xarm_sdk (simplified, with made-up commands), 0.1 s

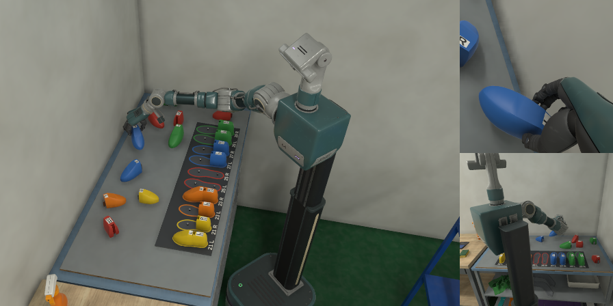R 352 -734 125, -5 -28 -96, 98 -19 1, 37, tips 15 20 124, 24 74 125, 6 71 125, -9 40 60, -21 39 54. Base. Camera 1032 780 1519, -47 -56 -68, -80 59 7
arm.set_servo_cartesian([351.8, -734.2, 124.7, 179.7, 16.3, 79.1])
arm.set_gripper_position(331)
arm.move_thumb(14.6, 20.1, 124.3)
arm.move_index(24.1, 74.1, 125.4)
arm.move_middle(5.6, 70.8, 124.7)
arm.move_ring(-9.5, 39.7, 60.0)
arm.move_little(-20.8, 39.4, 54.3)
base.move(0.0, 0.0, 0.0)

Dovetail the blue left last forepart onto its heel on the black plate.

arm.set_servo_cartesian([327.0, -725.9, 150.8, 179.8, 15.2, 71.3])
arm.set_gripper_position(201)
arm.move_thumb(18.5, 54.7, 112.5)
arm.move_index(21.8, 54.0, 120.2)
arm.move_middle(5.2, 54.3, 118.8)
arm.move_ring(-9.5, 39.8, 58.6)
arm.move_little(-20.6, 39.6, 53.0)
